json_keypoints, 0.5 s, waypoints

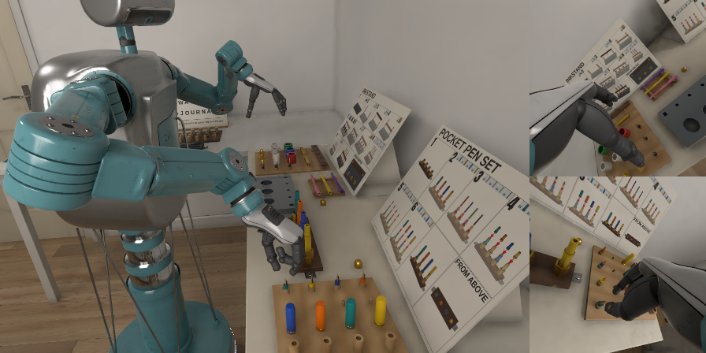R 415 -373 63, 0 0 -100, 87 -49 0, 9, tips 15 29 124, 15 64 125, 6 44 74. L 409 238 225, 0 0 -100, -100 0 0, 96, tips 15 12 123, 21 -106 124, 4 -106 125. Base. Camera 388 -909 492, 0 92 -40, 100 -3 -7
{"right": {"points": [414.9, -372.5, 183.2, 402.5, -365.4, 63.2, 428.1, -379.7, 63.3], "thumb": [14.9, 29.5, 124.2], "index": [15.2, 63.7, 125.3], "middle": [6.3, 43.8, 74.1]}, "left": {"points": [408.6, 238.0, 345.0, 350.7, 238.2, 224.9, 466.7, 238.1, 225.0], "thumb": [15.2, 12.0, 123.1], "index": [21.2, -105.7, 124.2], "middle": [4.1, -106.2, 125.3]}, "base": [0.0, 0.0, 0.000]}

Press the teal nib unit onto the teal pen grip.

{"right": {"points": [414.7, -371.9, 144.2, 405.6, -366.6, 24.2, 424.7, -377.3, 24.3], "thumb": [14.8, 34.5, 124.2], "index": [15.2, 58.7, 125.3], "middle": [6.3, 43.7, 74.1]}, "left": {"points": [409.1, 238.2, 345.3, 351.0, 238.2, 225.3, 467.0, 238.3, 225.2]}, "base": [-0.3, -0.5, 0.000]}
